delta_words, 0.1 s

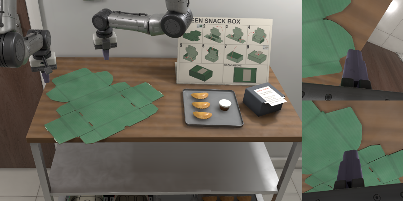R -183 782 1346, 0 100 0, 96 0 27, 0. L -403 782 1161, 0 100 0, -97 0 -26, 0. Base. Camera 903, 1 61 79, 100 -2 0

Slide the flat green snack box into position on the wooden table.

R right 0 open 1 L right 0 open 1 B501507491
